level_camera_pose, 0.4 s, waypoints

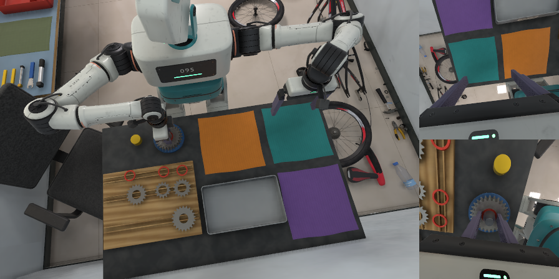R -197 903 318, 0 100 0, -15 0 99, 44. L 267 721 349, 0 100 0, -99 0 -15, 128. Base. Camera 939, -2 95 32, 100 3 0
R451726330500600500485500599044 L567680337500600500401500485128 B500500500

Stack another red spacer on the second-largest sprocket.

R451725329500600500485500599055
